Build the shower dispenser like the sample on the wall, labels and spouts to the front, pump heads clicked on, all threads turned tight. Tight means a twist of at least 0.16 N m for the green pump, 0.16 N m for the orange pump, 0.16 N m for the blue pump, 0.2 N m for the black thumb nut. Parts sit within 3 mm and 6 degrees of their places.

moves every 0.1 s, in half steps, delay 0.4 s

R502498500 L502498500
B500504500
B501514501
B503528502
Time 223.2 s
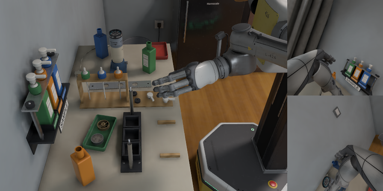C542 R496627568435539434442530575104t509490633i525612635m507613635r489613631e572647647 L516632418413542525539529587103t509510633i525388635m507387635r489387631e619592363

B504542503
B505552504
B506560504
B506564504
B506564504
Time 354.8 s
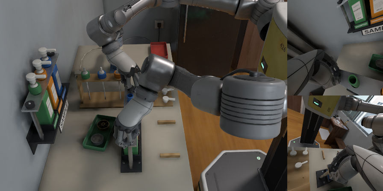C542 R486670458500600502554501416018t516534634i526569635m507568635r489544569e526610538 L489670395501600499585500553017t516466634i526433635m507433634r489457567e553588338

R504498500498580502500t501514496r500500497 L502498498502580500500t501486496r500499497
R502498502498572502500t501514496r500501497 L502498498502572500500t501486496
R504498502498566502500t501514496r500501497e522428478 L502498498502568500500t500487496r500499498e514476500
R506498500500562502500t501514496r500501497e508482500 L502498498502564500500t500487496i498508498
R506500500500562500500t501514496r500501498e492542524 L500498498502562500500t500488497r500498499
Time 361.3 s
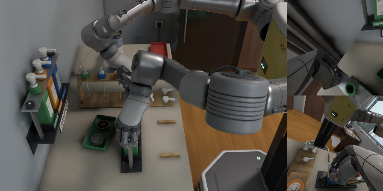C542 R487670457500600502587501451021t515531634i525568635m506569636r489543571e523612527 L488670394501600500552500585018t516468634i526433635m506433635r489456570e547590345

R504498502498606500500t500512497r500500497 L502498498502608500500t501487496i499506498r500499497
R502498502498594502500t500512497r500501497 L502498498502594500500t500487496r500499497
R502498502498582502500t500512497r500501497e534406502 L502498498502580502500t500487496r500499497
R502498502498572502500t500512497r500501497 L502498498502572502500t500488496r500499497
R502498504498564502500t500512496r500501497 L502498498502564500500t500487496e516478498
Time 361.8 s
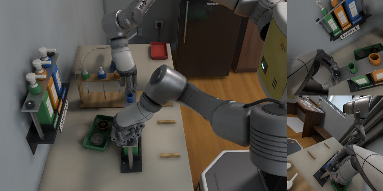C542 R487670458501600502510502400017t516534633i526567635m506567635r489543566e532599549 L489670394501600499600499507017t516466634i525433635m507433635r489456565e563592326

R504498504498556502500t500512496e514456482 L502498498502556498500t500488496r500499499
R506498502500552500500t500512496m501494498r500501498e498524522 L500498500502552498500t500488497r500499499
R504500502500552500500t500512497r500501499 L500498500500550500500t500489497i499508498m500508497
R504498502498558502500t500511497i498492498 L500498500500556500500t500489497e486500510
R504498502498564502500t500511497r500501500 L500498498500564500500t500488496e476538500
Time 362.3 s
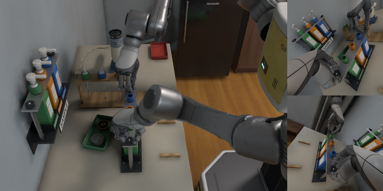C542 R487670458501600501449501414016t516534633i526567635m506567635r489545561e540577546 L489670394500600499585499447017t516465633i526432635m507432635r489454561e570589322

R502500500500570502500t500511497 L500498498500568500500t500488497e470568494
R502500500502580500500t500510497i498491497 L502498498500580498500t500488497
R502498500500596500500t500511497 L502498498500594498500t500488497
R502500500500606500500t500511496 L500498502502606498500t499490497
R502498500502610500500t500512496e473490398 L500498502502610498500t499490497e417548561
